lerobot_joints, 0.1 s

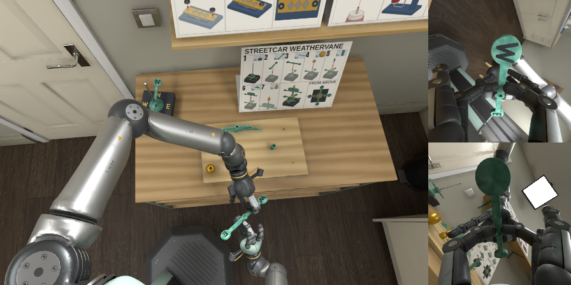R joints 12 12 -44 44 -65 85 -26, 399 5 1000, 36 69 62, -7 -65 76, 5, tips 0 -14 129, 23 80 144, 0 9 130, -23 78 145. L joints 78 31 -115 86 -31 37 -130, 443 3 994, -37 -70 -62, -4 -65 76, 5, tips 0 15 129, 23 -91 139, 0 -8 131, -23 -91 139. Torso joints 926. Base. Camera 335 71 1960, 21 19 -96, 66 -75 -1
{"right_j1.pos": 12.2, "right_j2.pos": 12.2, "right_j3.pos": -44.0, "right_j4.pos": 44.2, "right_j5.pos": -65.3, "right_j6.pos": 85.5, "right_j7.pos": -25.6, "right_grip.pos": 4, "right_thumb_x.pos": 0.0, "right_thumb_y.pos": -14.1, "right_thumb_z.pos": 129.0, "right_index_x.pos": 23.0, "right_index_y.pos": 80.5, "right_index_z.pos": 144.4, "right_middle_x.pos": 0.0, "right_middle_y.pos": 9.0, "right_middle_z.pos": 130.5, "right_ring_x.pos": -23.0, "right_ring_y.pos": 78.0, "right_ring_z.pos": 144.8, "left_j1.pos": 77.6, "left_j2.pos": 31.0, "left_j3.pos": -115.3, "left_j4.pos": 86.5, "left_j5.pos": -30.8, "left_j6.pos": 36.5, "left_j7.pos": -129.8, "left_grip.pos": 4, "left_thumb_x.pos": 0.0, "left_thumb_y.pos": 14.6, "left_thumb_z.pos": 129.3, "left_index_x.pos": 23.0, "left_index_y.pos": -90.9, "left_index_z.pos": 138.6, "left_middle_x.pos": 0.0, "left_middle_y.pos": -8.3, "left_middle_z.pos": 131.0, "left_ring_x.pos": -23.0, "left_ring_y.pos": -90.9, "left_ring_z.pos": 138.7, "t1.pos": 926.1, "forward.pos": 0.0, "left.pos": 0.0, "turn_left.pos": 0.0}

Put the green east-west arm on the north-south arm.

{"right_j1.pos": 12.2, "right_j2.pos": 12.2, "right_j3.pos": -44.0, "right_j4.pos": 44.3, "right_j5.pos": -65.3, "right_j6.pos": 85.4, "right_j7.pos": -25.7, "right_grip.pos": 0, "right_thumb_x.pos": 0.0, "right_thumb_y.pos": -12.6, "right_thumb_z.pos": 128.0, "right_index_x.pos": 23.0, "right_index_y.pos": 80.2, "right_index_z.pos": 144.5, "right_middle_x.pos": 0.0, "right_middle_y.pos": 6.5, "right_middle_z.pos": 130.0, "right_ring_x.pos": -23.0, "right_ring_y.pos": 78.0, "right_ring_z.pos": 144.7, "left_j1.pos": 77.6, "left_j2.pos": 31.0, "left_j3.pos": -115.3, "left_j4.pos": 86.5, "left_j5.pos": -30.8, "left_j6.pos": 36.5, "left_j7.pos": -129.7, "left_grip.pos": 0, "left_thumb_x.pos": 0.0, "left_thumb_y.pos": -0.4, "left_thumb_z.pos": 119.7, "left_index_x.pos": 23.0, "left_index_y.pos": -85.7, "left_index_z.pos": 141.4, "left_middle_x.pos": 0.0, "left_middle_y.pos": 14.4, "left_middle_z.pos": 113.3, "left_ring_x.pos": -23.0, "left_ring_y.pos": -88.0, "left_ring_z.pos": 140.6, "t1.pos": 926.1, "forward.pos": 0.0, "left.pos": 0.1, "turn_left.pos": 0.0}
